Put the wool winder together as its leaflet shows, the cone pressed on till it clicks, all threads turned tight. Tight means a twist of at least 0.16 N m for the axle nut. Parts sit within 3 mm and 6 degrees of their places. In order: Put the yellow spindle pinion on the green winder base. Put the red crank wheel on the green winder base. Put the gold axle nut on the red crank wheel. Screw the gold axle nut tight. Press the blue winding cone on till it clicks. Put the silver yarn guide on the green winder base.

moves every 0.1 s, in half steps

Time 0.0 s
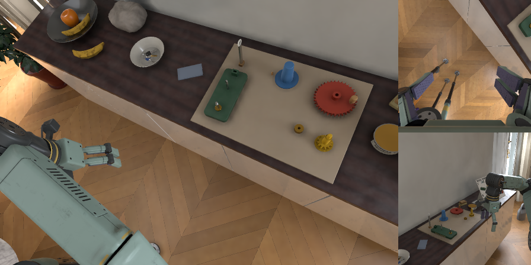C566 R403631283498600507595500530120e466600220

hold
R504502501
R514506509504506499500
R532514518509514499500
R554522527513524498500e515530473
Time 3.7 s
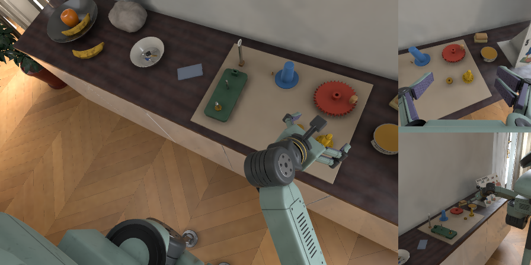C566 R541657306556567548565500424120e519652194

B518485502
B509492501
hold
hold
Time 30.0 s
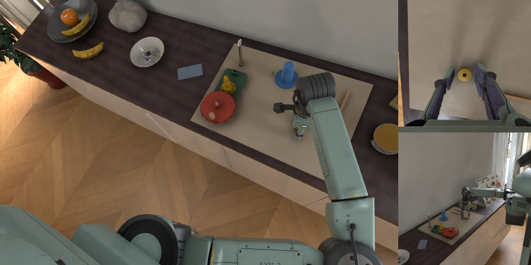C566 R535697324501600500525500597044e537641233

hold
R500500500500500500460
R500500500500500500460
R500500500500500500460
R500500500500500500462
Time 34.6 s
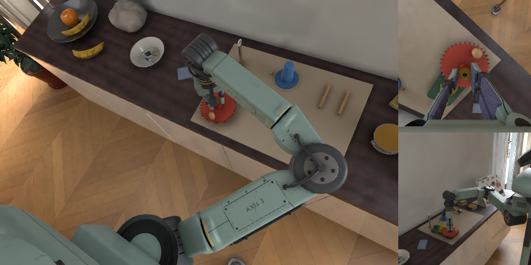C566 R471682347499600500401499486025e528633278

R500500500
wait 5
R500500500501546498500
R500500500501590498500
R500500500501608498500
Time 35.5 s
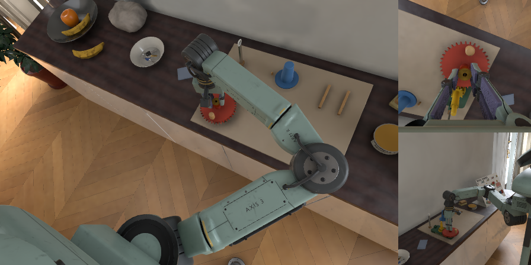C566 R472682347500600500402500518025e528631277

R500500500500610500500
R500500500500612500500
R500500500501610498500
R499500502500612500500
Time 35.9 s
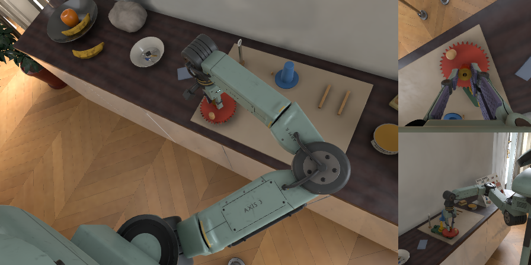C566 R472682347500600500454500589025e528627276

R499500502500612500500
R499500502500610500500
R499500502500612500500
R499500502500610500500
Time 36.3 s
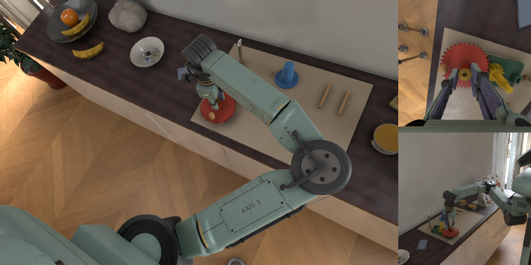C566 R471682347500600500524500597025e527622276

R499498502500610500500
R499498502500610500500
R499498502500612500500
R499498502500612500500
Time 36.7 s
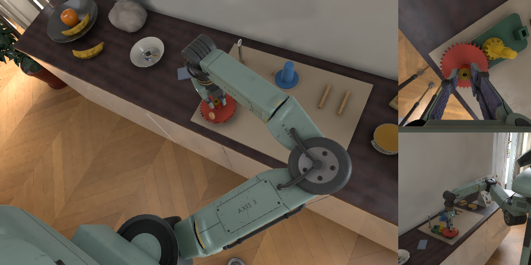C566 R471682347500600500592500540025e526616275

R501498503501612498500
R501498503501610498500e494482498
R501498503500612500500e502506501
R501498503501612498500
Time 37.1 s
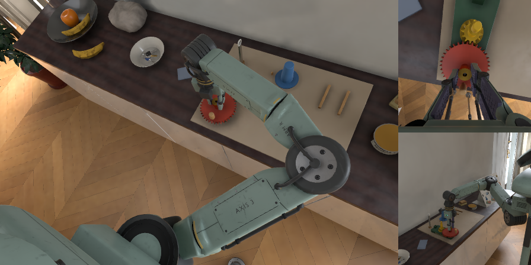C566 R471682347500600500596500471025e525613275

R501498503501614498500e498492499
R502498501501610498500e502506501
R502498501501610498500
R502498501501612498500e502504501
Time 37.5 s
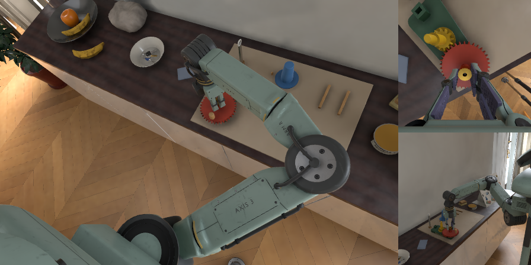C566 R471682347500600500544500410025e524612275

R502498501501612498500e504508501
R502498501500612500500
R500498500500604500500
R500498500500566500500
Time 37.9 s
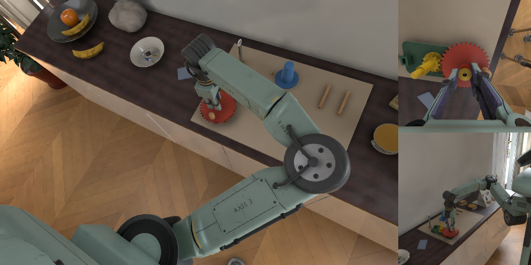C566 R471682347500600500466500406025e524611275

R501498498500526500500
hold
hold
R501498498500500500510
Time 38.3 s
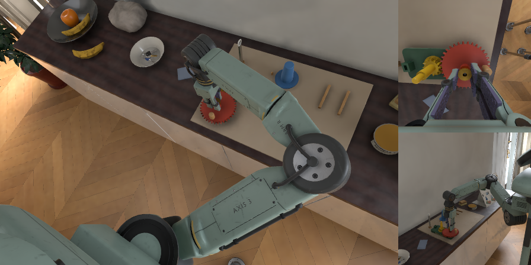C566 R471682347500600500456500410025e524610274

R501498498500500500507
hold
hold
R499500502500492500500
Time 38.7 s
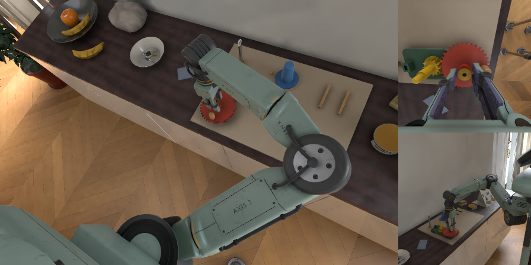C566 R471682347500600500456500410032e524609274

R500500500500454500500
R500500500500412500500
R500502500500390500500e511538504
R500500500500388500500
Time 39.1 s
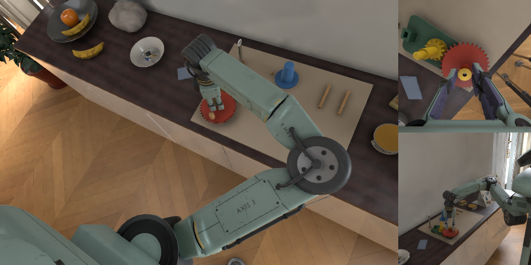C566 R471682347500600500518500402032e525614275

R500500500500388500500
R500500500500386500500
R500502500500388500500
R500502500500388500500
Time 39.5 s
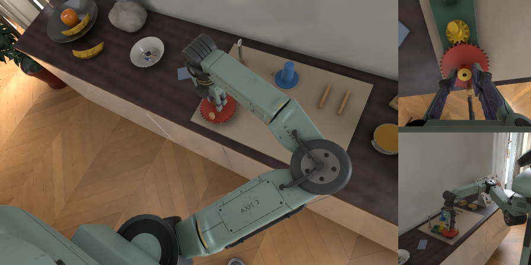C566 R471682347500600500579500438032e527620275

R500500500500388500500
R498500499500388500500
R500500500500386500500e502528507
R499500502500388500500
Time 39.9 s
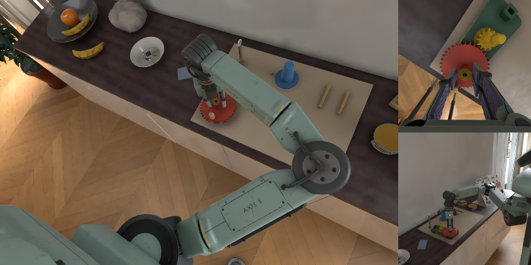C566 R471682347500600500597500526032e527625276

R500500500500388500500
R500500500500386500500
R500500500500386500500
R500500500500386500500
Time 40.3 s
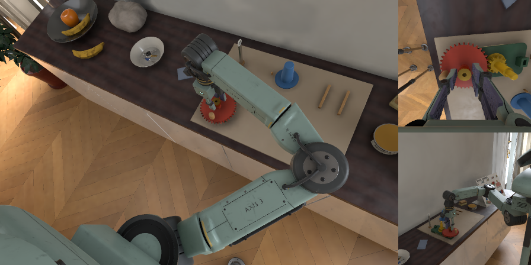C566 R471682347500600500556500583032e528630277

R500500500500386500500
R500500500500388500500
R500500500500386500500
R500500500500388500500e501520503
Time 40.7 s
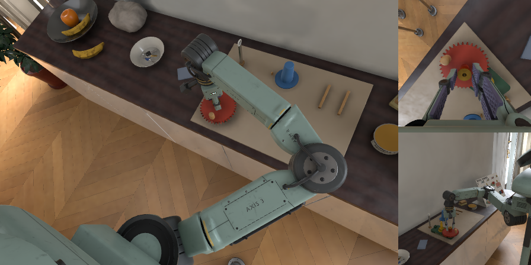C566 R471682347500600500475500597032e528633278

R500500500500388500500
R500500500500386500500e501488496
R500500500500388500500
R500500500500388500500
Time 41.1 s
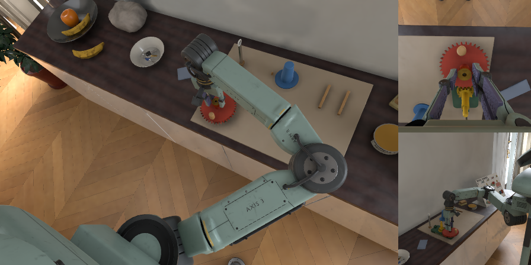C566 R471682347500600500412500548032e528633278

R500500500500386500500
R500500500500396500500
R500500500500432500500
hold
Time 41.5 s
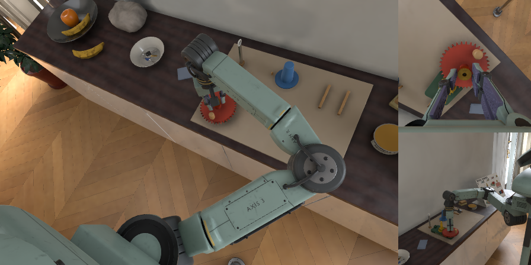C566 R471682347500600500402500479032e528635278

R500500500500496500500
hold
hold
R500500500500502500468
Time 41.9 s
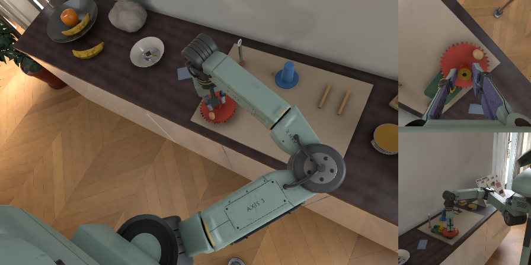C566 R471682347500600500402500478032e528636278

hold
hold
hold
hold
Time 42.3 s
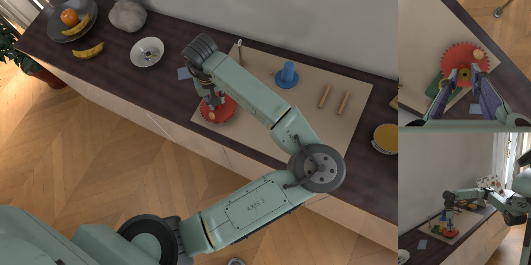C566 R472682347500600500402500479026e528635278

hold
R498500499500506500500
R498500499500544500500
R498500499500588500500
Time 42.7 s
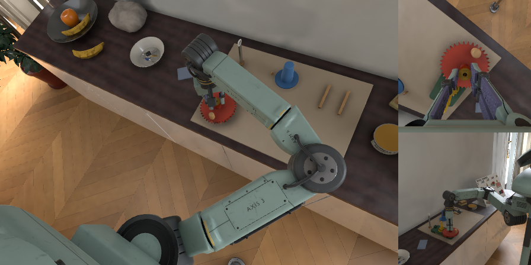C566 R472682347500600500400500501025e528635278

R498500499500610500500
R498500499500612500500
R498500499500616500500
R497500501500612500500
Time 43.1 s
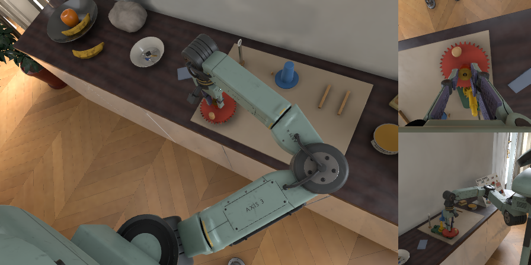C566 R472682347500600500426500567025e528631277

R497500501500612500500
R497500501500614500500
R497500501500616500500
R499500502500616500500
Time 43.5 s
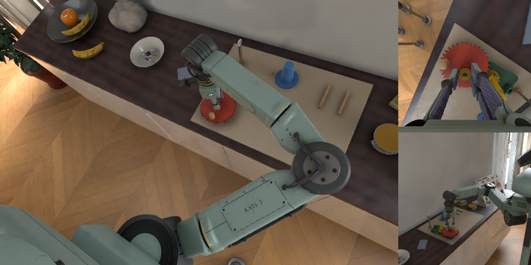C566 R471682347500600500508500600025e528627276

R499500502500614500500
R499500502500614500500
R499500502500614500500
R499500502500614500500
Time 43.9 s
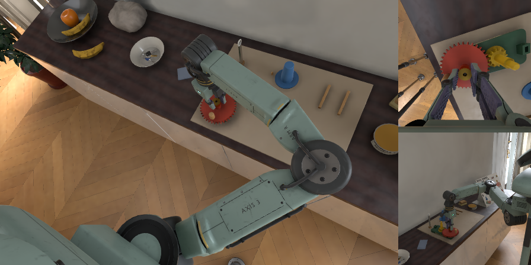C566 R471682347500600500579500561025e527622276

R499500502500614500500
R499500502500614500500e494478498
R501500503500612500500
R501500503500614500500
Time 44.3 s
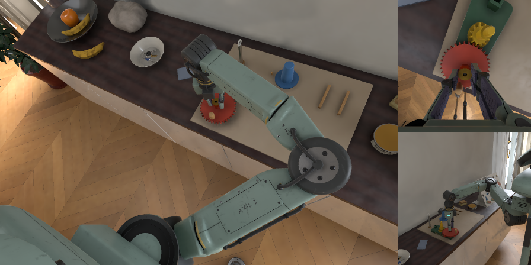C566 R471682347500600500600500493025e526616275

R502500501500614500500
R502500501500612500500e492476498
R502500501500612500500e502504501
R502500501500614500500
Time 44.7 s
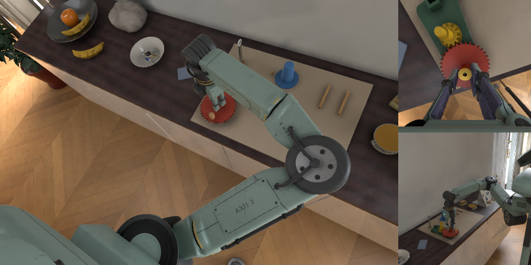C566 R471682347500600500562500422025e525613275

R502500501500612500500e500502500
R500500500500612500500e502508501
R500500500500612500500
R501500498500606500500
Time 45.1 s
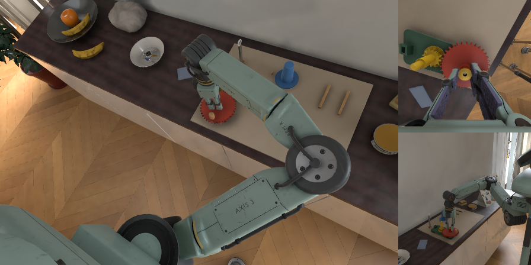C566 R471682347500600500475500403025e524612274

R501500498500568500500
hold
hold
hold
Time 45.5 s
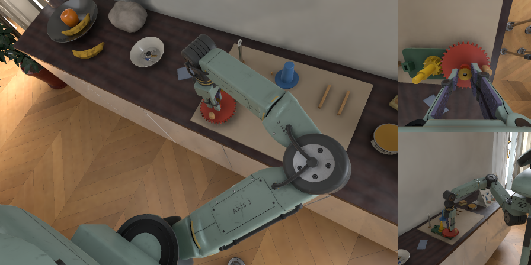C566 R471682347500600500456500410025e524609274

R501500498500500500510
R501500498500500500507
R500500500
hold
